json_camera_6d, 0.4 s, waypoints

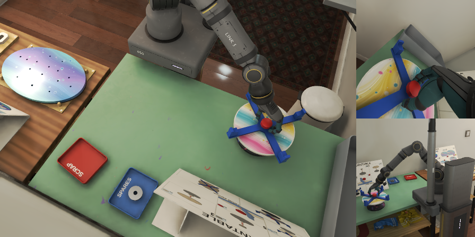R 283 14 849, -5 46 89, 71 64 -29, 44, tips 13 11 105, 18 67 105, 3 66 105. Base. Camera 851, 3 -47 -88
{"arm": {"position": [0.283, 0.014, 0.849], "rotation": [0.704, -0.612, 0.361, 0.708, 0.642, -0.294], "gripper": 0.044, "thumb": [0.013, 0.011, 0.105], "index": [0.018, 0.067, 0.105], "middle": [0.003, 0.066, 0.105]}, "base": [0.000, 0.000, 0.000]}

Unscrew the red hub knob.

{"arm": {"position": [0.284, 0.014, 0.843], "rotation": [0.994, 0.109, -0.021, -0.106, 0.876, -0.470], "gripper": 0.043, "thumb": [0.013, 0.011, 0.105], "index": [0.018, 0.067, 0.105], "middle": [0.003, 0.067, 0.105]}, "base": [0.000, -0.001, -0.001]}
